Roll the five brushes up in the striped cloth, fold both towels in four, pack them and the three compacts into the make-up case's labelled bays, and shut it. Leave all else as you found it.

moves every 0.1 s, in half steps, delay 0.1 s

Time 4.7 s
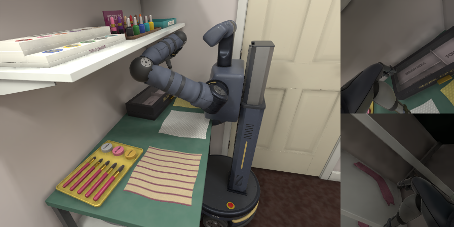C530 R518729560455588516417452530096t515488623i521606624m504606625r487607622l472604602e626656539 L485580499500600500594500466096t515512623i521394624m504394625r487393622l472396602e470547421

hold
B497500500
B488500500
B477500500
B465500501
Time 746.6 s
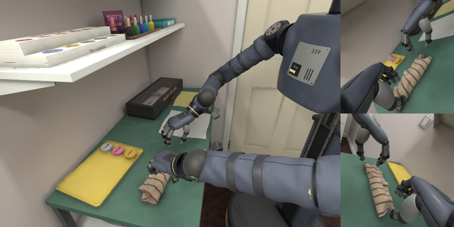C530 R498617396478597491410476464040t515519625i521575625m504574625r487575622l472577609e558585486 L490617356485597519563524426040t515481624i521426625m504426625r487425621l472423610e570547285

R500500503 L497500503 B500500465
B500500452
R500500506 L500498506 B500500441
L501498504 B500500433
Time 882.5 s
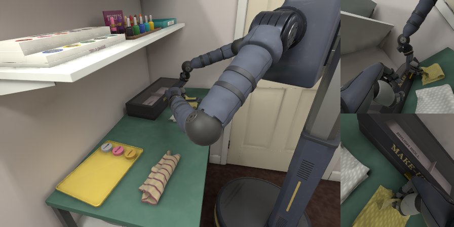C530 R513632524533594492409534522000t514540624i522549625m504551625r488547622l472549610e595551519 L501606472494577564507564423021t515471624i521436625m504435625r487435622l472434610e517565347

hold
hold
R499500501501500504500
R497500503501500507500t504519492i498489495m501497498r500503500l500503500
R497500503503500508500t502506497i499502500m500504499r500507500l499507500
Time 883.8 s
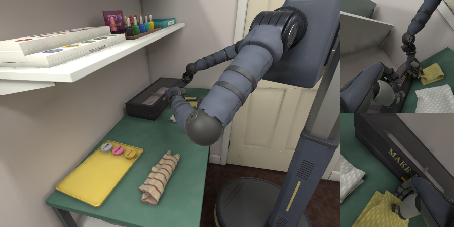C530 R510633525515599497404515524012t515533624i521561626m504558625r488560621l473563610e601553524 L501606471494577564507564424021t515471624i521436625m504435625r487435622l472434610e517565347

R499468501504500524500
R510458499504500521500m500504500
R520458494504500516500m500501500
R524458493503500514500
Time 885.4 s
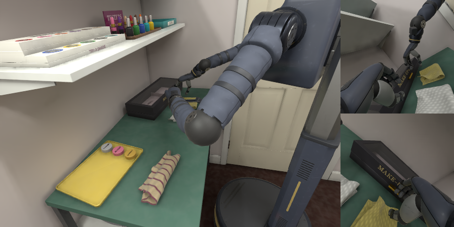C530 R512617524480598505406479525048t515514624i521579626m504576625r487577622l472582610e620554536 L501606472494577564507564423021t515471624i521436625m504435625r487435622l472434610e517565347

R494486503506506525500m500516500r500515499
R493492501506504525500r500509499
R489494503507504524500m500505499r500505499l500502499
R489498503509506525500l500502499
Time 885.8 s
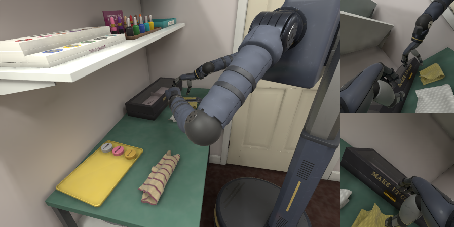C530 R509614525461591512413459527082t515498624i521595626m504595626r487595622l472594607e626564532 L501606472494577564507564423021t515471624i521436625m504435625r487435622l472434610e517565347

R487502504509506525500l500503499
R486504506510506524500
R483504506510506524500
R480504506509506525500e501548450
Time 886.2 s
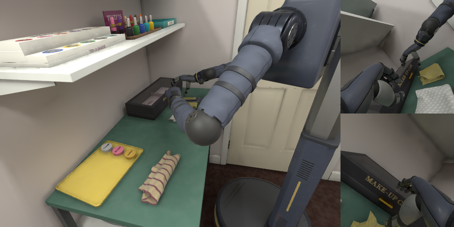C530 R506614526448583519421445527082t515498624i521595626m504596625r487596622l472597606e629572526 L501606472494577564507564423021t515471624i521436625m504435625r487435622l472434610e517565347

R477506509509506525500e497548443
R476506510510504524500e491552432
R476508510510504524500e485550421
R477510509509506523500e478538425
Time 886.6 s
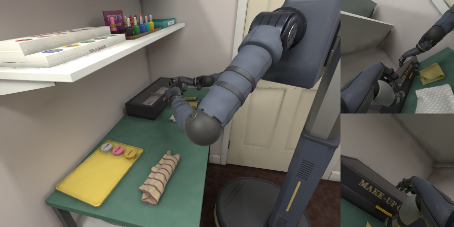C530 R501614529435571526433430526082t515498624i521595626m504596625r487596622l472597606e628583514 L501606472494577564507564423021t515471624i521436625m504435625r487435622l472434610e516565347

R480512506507506518500e474522446
R484508504506504514500e477506475
R487504504506502511500e482494496
hold
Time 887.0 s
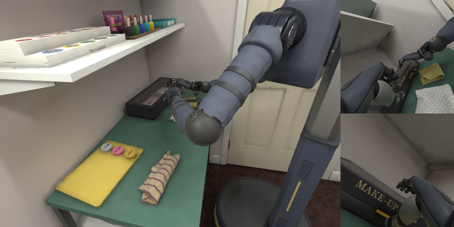C530 R496616530428562531443421525082t515498624i521595626m504596625r487596622l472597606e623588503 L501606471494577564507564424021t515471624i521436625m504435625r487435622l472434610e517565347

hold
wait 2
R503500503 B500500501
R504500504 L500500497 B500500503
R506500506500502500500 L497500494500498500500 B501500506
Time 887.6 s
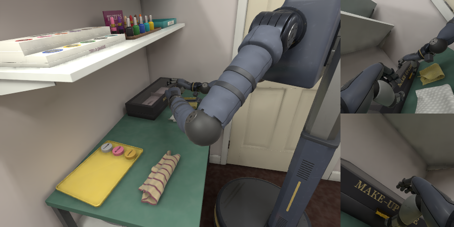C530 R496616530427560531445420524082t515498624i521595626m504596625r487596622l472597606e622587504 L501606471494577564507564423021t515471624i521436625m504435625r487435622l472434610e517565347

R507498504 L497498492 B501500509
R509500506500502500500 L496500490500498500500 B501500511
R514500511500502500500 L496500490500498500500 B501500513
R518498515500504500500 L497500492 B502500515
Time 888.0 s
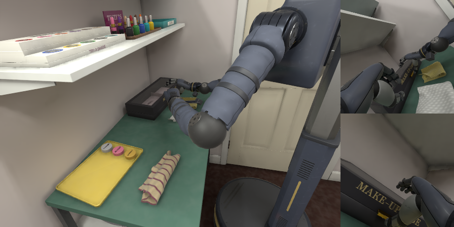C530 R495616529426560531444420523082t515498624i521595626m504596625r487596622l472597606e621588504 L498606467492577563510564424021t515471624i521436625m504435625r487435622l472434610e519565343

R523500520500506500500 L497498492500498500500 B502500517
R526500522500506500500 L499500493 B502500518
R528500525500506500500 L499500493500498500500 B501500519
R531498528500508500500 L500500494 B502500521
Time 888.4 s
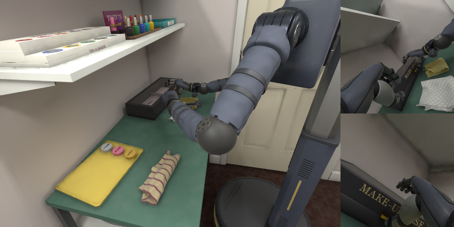C530 R493616527426560529444420522082t515498624i521595626m504596625r487596622l472597606e620589505 L494606459487577563515564425021t515471624i521436625m504435625r487435622l472434610e525565336

R534500531500508500500 L499500493500498500500 B502500523
R534500531500508500500 L497500494 B502500523
R536500535500508500500 L499500496 B502500523
R538500535500510500500 B502500524
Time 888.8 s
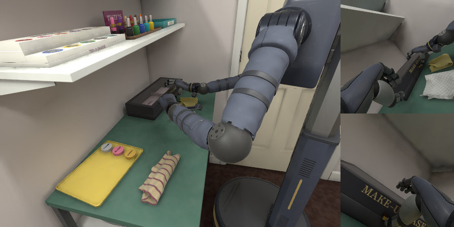C530 R492616526426560529444420522082t515498624i521595626m504596625r487596622l472597606e620590507 L491606451483577562520564426021t515471624i521436625m504435625r487435622l472434610e529565331

R538500538501510501500 L501500499 B502500524
R540502537500510500500 B502500524
R540500539500510500500 B503500524
R538500538500508500500 B502500523
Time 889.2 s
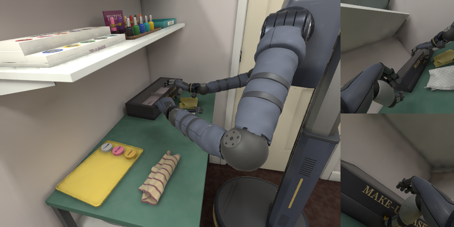C530 R492616526426560529444420522082t515498624i521595626m504596625r487596622l472597606e620591509 L489606442479577560526564428021t515471624i521436625m504435625r487435622l472434610e535565325

R538500538500508500500 L500500503 B502500521
R540500537500510500500 L501500504 B502500520
R537498534500510500500 L501498504 B502500519
R533500532500508500500 L499500504 B501500518
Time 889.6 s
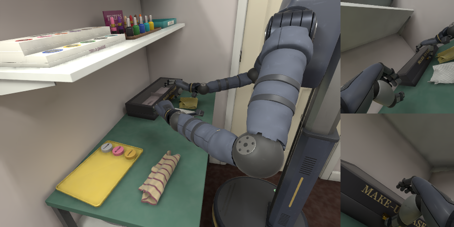C530 R492616526426560529444420522082t515498624i521595626m504596625r487596622l472597606e620592512 L487606434475577559530564429021t515471624i521436625m504435625r487435622l472434610e540565320

R528500531501508501500 L499500504500502500500 B501500516
R528500528500506500500 L501500507 B501500514
R526500525500506500500 L501498507 B501500512
R523500523500506500500 L501500510500502500500 B501500509
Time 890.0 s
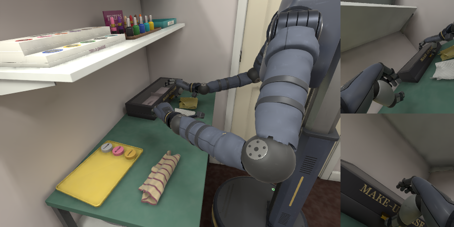C530 R493616527426560530444420522082t515498624i521595626m504596625r487596622l472597606e621592514 L485606429473577558533564431021t515471624i521436625m504435625r487435622l472434610e544565318

R518500518500506500500 L501500510 B501500507
R516500518 L500500511500502500500 B501500505
R513500513500502500500 L500500508500502500500
R510500507500502500500 L500500508500502500500
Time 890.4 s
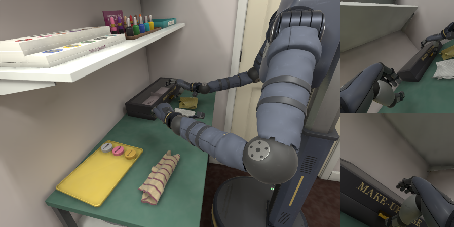C530 R494616529426560531444420523082t515498624i521595626m504596625r487596622l472597606e622591515 L485606428472577558534564431021t515471624i521436625m504435625r487435622l472434610e544565317

R514500503 L501500507 B503500502
R520500503500502500500 B506500504
R521500501500502500500 L499500496 B509500506
R525502500500502500500e524496507 L497500494 B511500507
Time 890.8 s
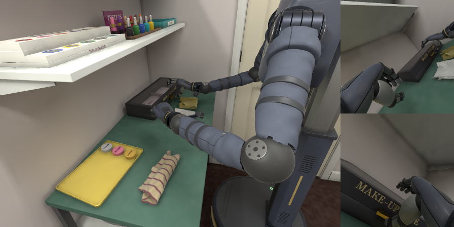C530 R496616530427560531444420524082t515498624i521595626m504596625r487596622l472597606e623591517 L484606429472577558534564431021t515471624i521436625m504435625r487435622l472434610e542565318

R531500500500504500500 L499500493 B513500509
R537500503500504500500 L500500494500498500500 B514500510
R541500504500504500500 L501500496 B514500510
R542500505500504500500 L500500497 B515500510
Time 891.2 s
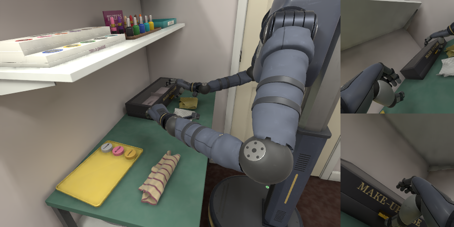C530 R494616529426560531444420523082t515498624i521595626m504596625r487596622l472597606e622591519 L479606426470577557536564432021t515471624i521436625m504435625r487435622l472434610e542565317

R542500505500504500500 L500500497 B515500511
R540500505500504500500 B515500511
R538502504500504500500 B513500510
R535500507500504500500 B511500509
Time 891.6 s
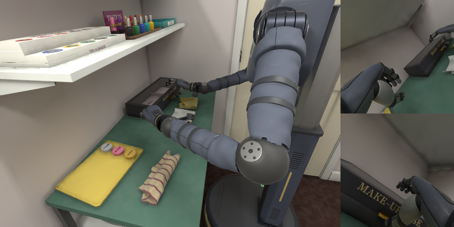C530 R494616529426560530444420523082t515498624i521595626m504596625r487596622l472597606e621589523 L473606424468577555538564433021t515471624i521436625m504435625r487435622l472434610e540565317

R533498507 L501500501 B509500508
R525498506501502501500 L501498504 B508500506
R517500506500502500500 L501500507 B505500504
R510500507500504500500 L499500507500502500500
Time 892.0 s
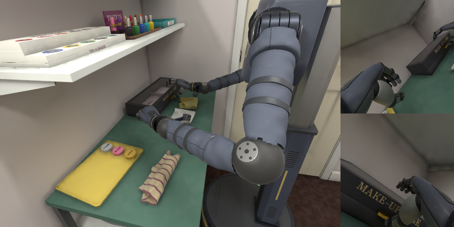C530 R495616529426560531445420523082t515498624i521595626m504596625r487596622l472597606e620588526 L469606423467577555540564434021t515471624i521436625m504435625r487435622l472434610e537565318

R509500506 L501500507
R507500504 L503498506
hold
hold
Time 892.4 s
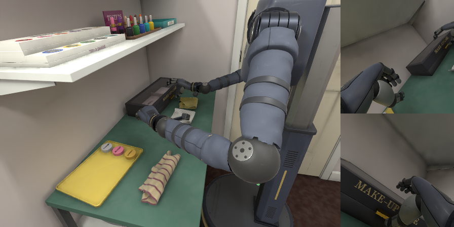C530 R496616530427560532445420524082t515498624i521595626m504596625r487596622l472597606e621588526 L469606424467577555539564434021t515471624i521436625m504435625r487435622l472434610e536565318

L499500501500502500500
R501500501
hold
L500500503
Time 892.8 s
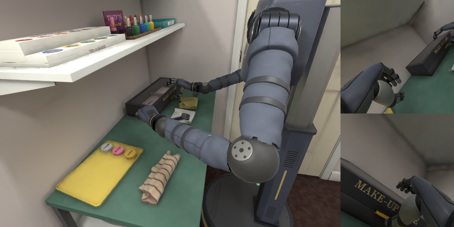C530 R496616531427560532445420524082t515498624i521595626m504596625r487596622l472597606e621587526 L468606424468577555539564434021t515471624i521436625m504435625r487435622l472434610e536566318

hold
L500500500
hold
R500498500e501506501 L500498500e496498496
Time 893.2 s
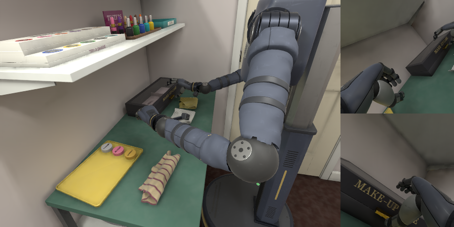C530 R496616531427560532445420524082t515498624i521595626m504596625r487596622l472597606e621587526 L468606424468577555539564434021t515471624i521436625m504435625r487435622l472434610e536566318

Re503512503 L500498500e487496493
Re504518507 Le483496489
R500498500e504522510 Le482496487
Re504526510 Le477494486
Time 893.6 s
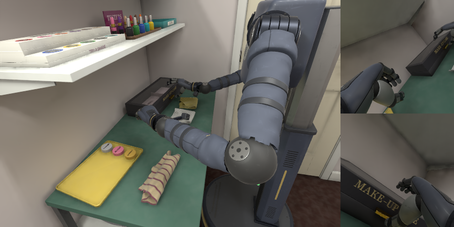C530 R496616531427560532445420524082t515498624i521595626m504596625r487596622l472597606e622590527 L468606424468577555539564434021t515471624i521436625m504435625r487435622l472434610e534565317

Re504528510 Le474492486
Re501530513 L500498500e476494487
Re501530516 Le477496489
Re500530517 Le477496489
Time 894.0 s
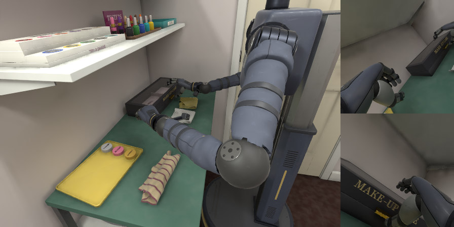C530 R496616531427560532445420524082t515498624i521595626m504596625r487596622l472597606e622595529 L468606424468577555539564434021t515471624i521436625m504435625r487435622l472434610e529564314

Re499530516 Le480496492
Re499528516 Le483498492
Re497526514 L500500500e487500493
Re497522514 Le490502496
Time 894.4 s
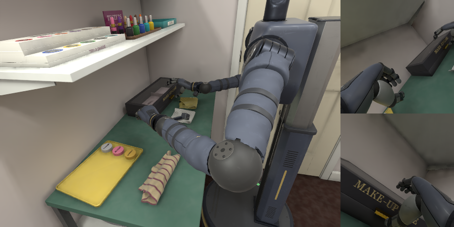C530 R496616531427560532445420524082t515498624i521595626m504596625r487596622l472597606e622603533 L468606424468577555539564434021t515471624i521436625m504435625r487435622l472434610e524563312

R500502500e497516511 Le493502496
Re499512507
L501502501
hold
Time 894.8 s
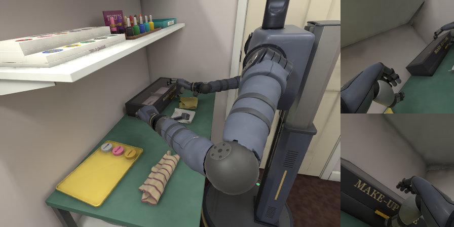C530 R496616531427560532445420524082t515498624i521595626m504596625r487596622l472597606e622606535 L468606424467577555539564434021t515471624i521436625m504435625r487435622l472434610e524564311

L500500500
hold
hold
R500506500
R500514500
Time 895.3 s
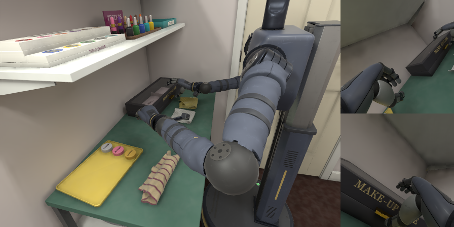C530 R496616531427560532445420524082t515498624i521595626m504596625r487596622l472597606e622606535 L468606424468577555539564434021t515471624i521436625m504435625r487435622l472434610e524564311

R497518500
R493520501501500501500
R492520503500500503500
R490516504500500503500
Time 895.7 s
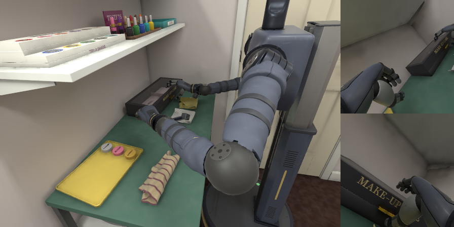C530 R495620531426560532445420523082t515498624i521595626m504596625r487596622l472597606e622607533 L469606424468577555539564434021t515471624i521436625m504435625r487435622l472434610e524564311

R486514506500500503500
R483510509503500503500
R482506507
R486502506
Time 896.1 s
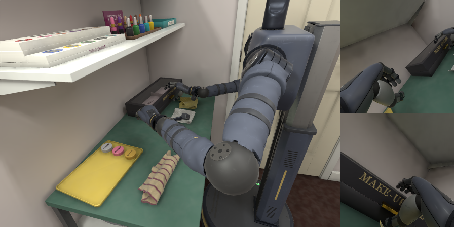C530 R492623532425558532447418523082t515498624i521595626m504596625r487596622l472597606e620609531 L469606424468577555539564434021t515471624i521436625m504435625r487435622l472434610e524564311

R489500506
R492500503
R496500501
hold
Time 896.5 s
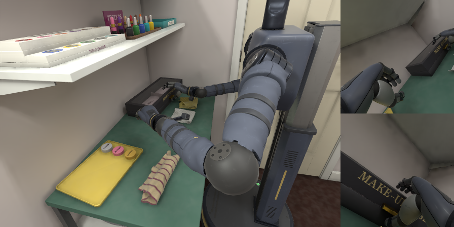C530 R490623533425558532447418522082t515498624i521595626m504596625r487596622l472597606e617610531 L468606424468577555539564434021t515471624i521436625m504435625r487435622l472434610e524564311

hold
R500498500
R500496500
R500492500
R500488500
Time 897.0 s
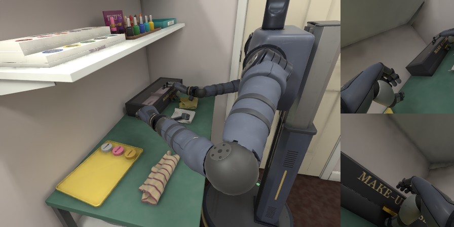C530 R489622533425558532447418523082t515498624i521595626m504596625r487596622l472597606e617610531 L468606424468577555539564434021t515471624i521436625m504435625r487435622l472434610e524564311

R500488500
R500488500
R500488500
R500486500
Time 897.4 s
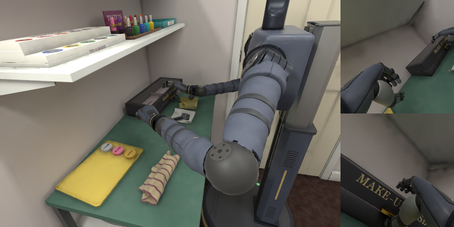C530 R489620533425558532447418522083t515498624i521595626m504596625r487596622l472597606e617609532 L468606424468577555539564434021t515471624i521436625m504435625r487435622l472434610e524564311

R500486500499500501500
R500488500
R500488500e497494511
R500488500
